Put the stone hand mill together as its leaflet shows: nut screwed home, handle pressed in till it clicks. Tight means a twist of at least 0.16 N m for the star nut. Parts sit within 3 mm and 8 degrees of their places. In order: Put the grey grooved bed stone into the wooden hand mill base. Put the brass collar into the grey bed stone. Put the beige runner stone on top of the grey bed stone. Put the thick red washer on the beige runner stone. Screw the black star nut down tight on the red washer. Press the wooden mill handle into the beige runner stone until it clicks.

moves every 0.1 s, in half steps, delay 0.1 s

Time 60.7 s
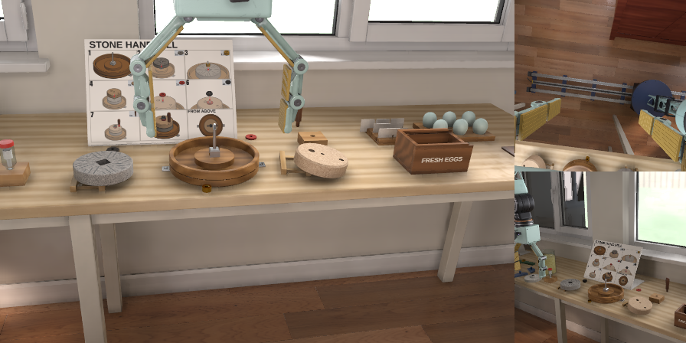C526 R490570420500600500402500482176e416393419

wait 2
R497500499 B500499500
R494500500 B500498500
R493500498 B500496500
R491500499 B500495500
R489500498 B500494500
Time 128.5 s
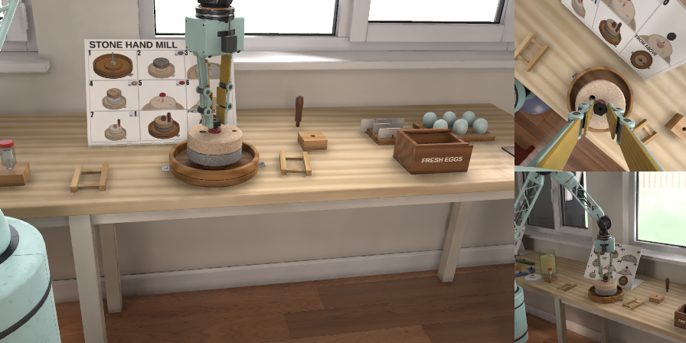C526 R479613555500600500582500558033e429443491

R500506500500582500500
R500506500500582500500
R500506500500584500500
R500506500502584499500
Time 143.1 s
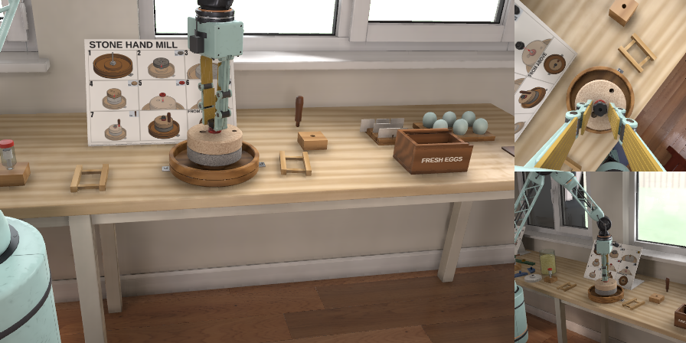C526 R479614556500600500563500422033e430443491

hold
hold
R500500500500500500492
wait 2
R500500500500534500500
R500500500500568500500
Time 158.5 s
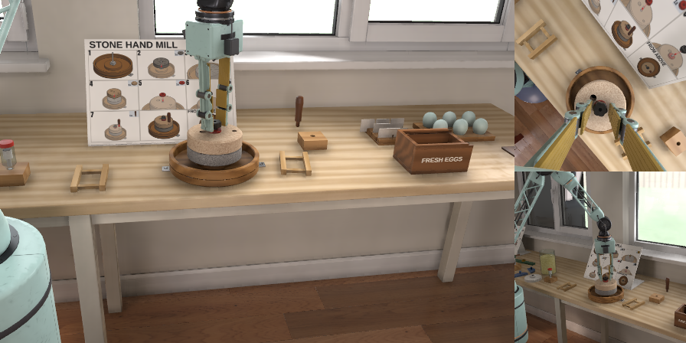C526 R479615556500600500545500589043e430444492

R500500500500420500500
R500500500500420500500
R500500500500418500500
R500500500500418500500
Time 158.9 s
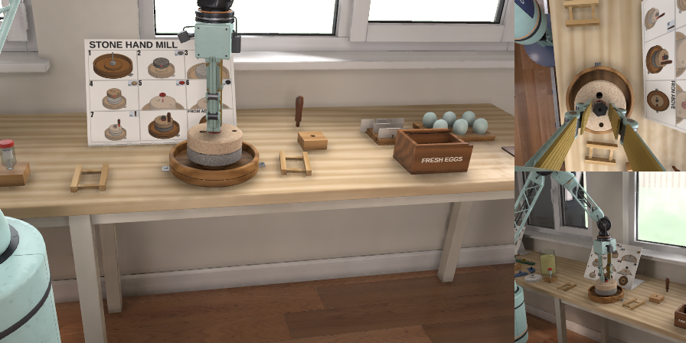C526 R479615556500600500486500599043e430443492

R500500500500418500500
R500500500500418500500
R500500500500418500500
R500500500500432500500
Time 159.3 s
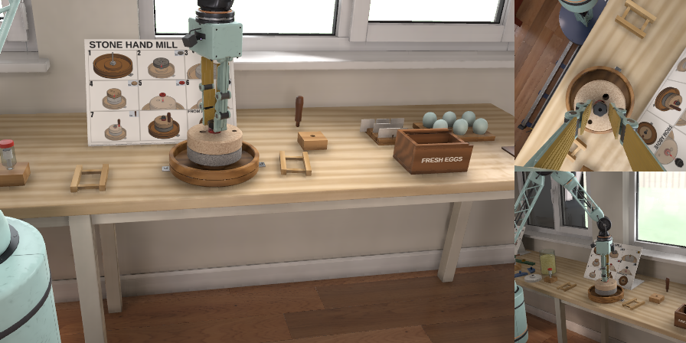C526 R479615556500600500432500573043e430444491

R500500500500462500500
hold
hold
R500500500500502500483
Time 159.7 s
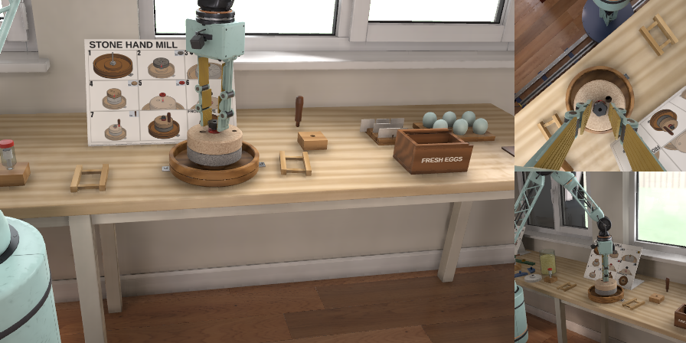C526 R479615556500600500420500560043e430444492

hold
hold
hold
R500500500
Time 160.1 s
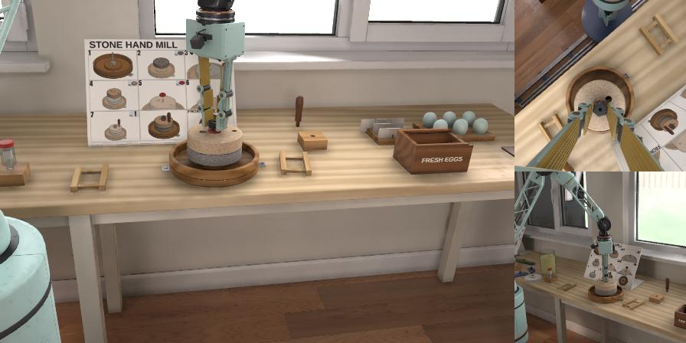C526 R479615556500600500420500561033e430444491

R500500500500500500492
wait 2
R500500500500534500500
R500500500500568500500
R500500500500582500500
R500500500500582500500
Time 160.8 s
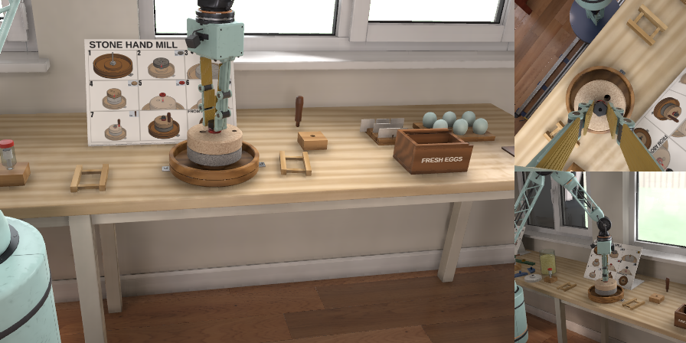C526 R479615556500600500444500583033e430443491

R500500500500582500500
R500500500500582500500
R500500500500582500500
R500500500500582500500
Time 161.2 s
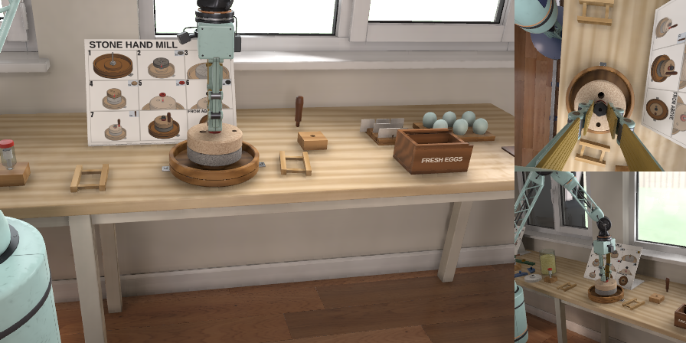C526 R479615556500600500502500600033e430443492

R500502500501582502500
R500502500501582502500
R500502500500582500500
R500502500500582500500
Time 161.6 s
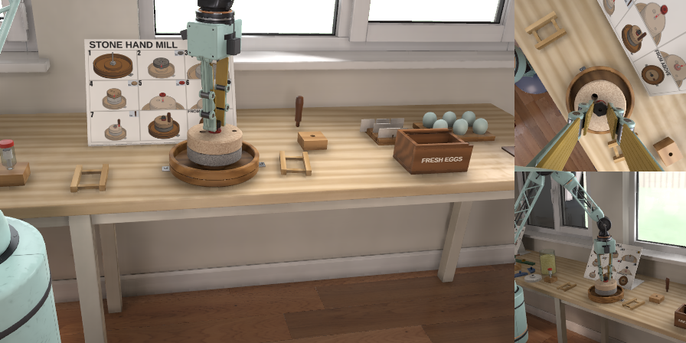C526 R479615556500600500559500581033e430444492

R500502500500582500500
R500502500500582500500
R500502500500576500500
R500500500500568500500
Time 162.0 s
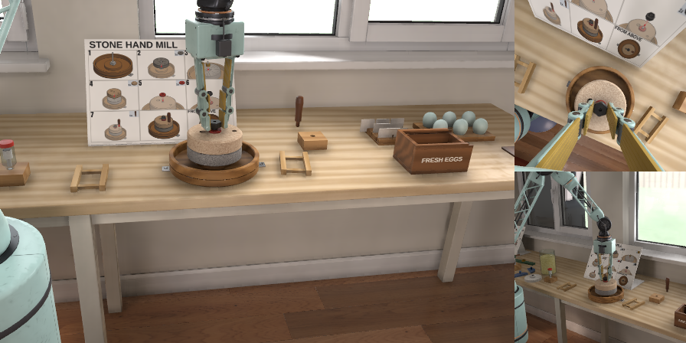C526 R479615556500600500594500533034e430444492

R500500500500564500500
R500500500500562500500
R499500498500564500500
R500500500502560499500
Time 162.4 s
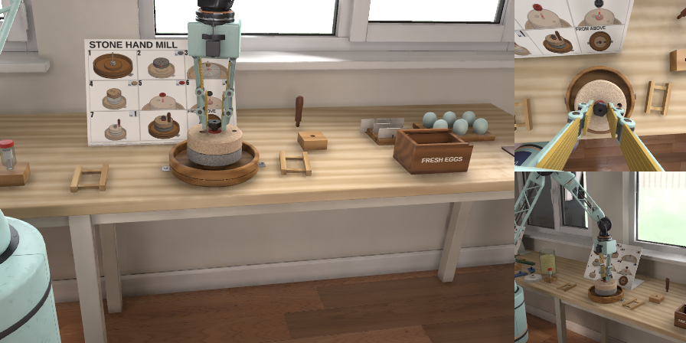C526 R479615555500600499599500487034e430444492

R500500500500538500500
R500500500500516500500
hold
hold
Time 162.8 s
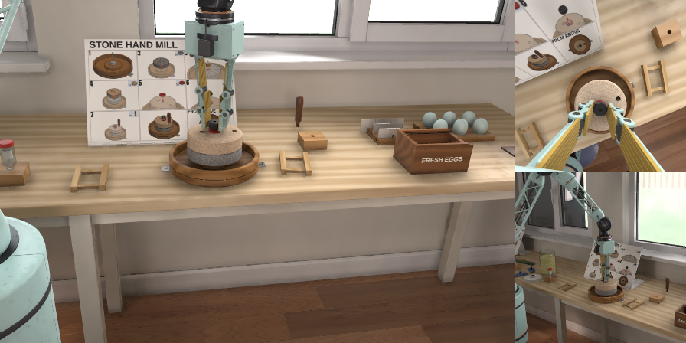C526 R479615555500600500594500465033e430444492

R500500500500500500515
R500500500500500500513
hold
hold
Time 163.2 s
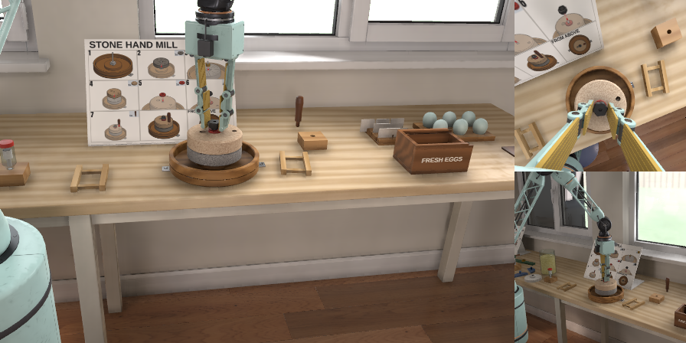C526 R479615555500600500594500465046e430444492

R500498500500500500504
R500490500
R500478500
R503464503
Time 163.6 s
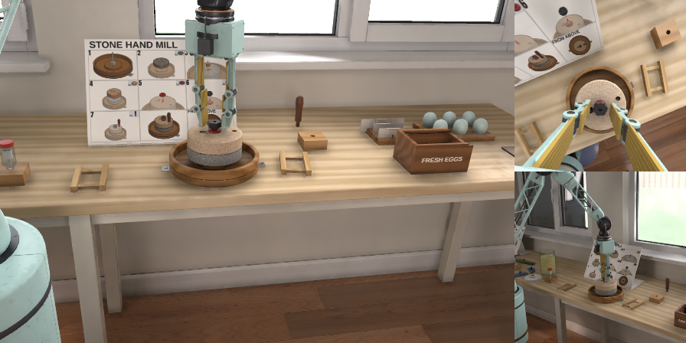C526 R479613555500600500594500465050e429443491

R508454510
R520460525
R533474545
R549490567500498500500
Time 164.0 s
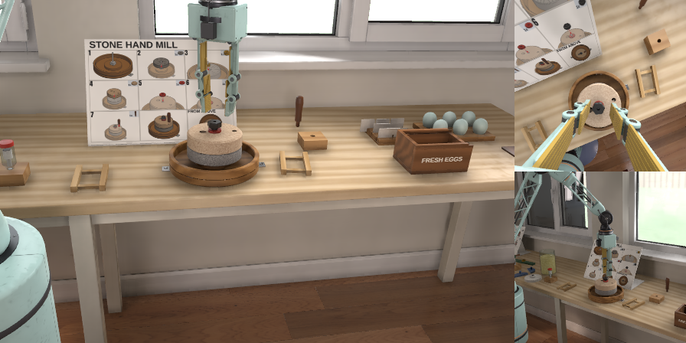C526 R482605561500600500594500465050e428442490

R561500580
R566506589500498500500
R569510592500496500500
R568508590
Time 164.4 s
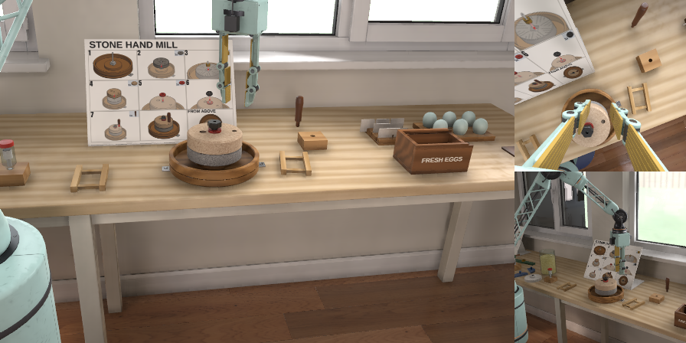C526 R496605579499600498594500467050e438452503

R568508590
R566508591505498496500
R567510593505496496500
R566508591
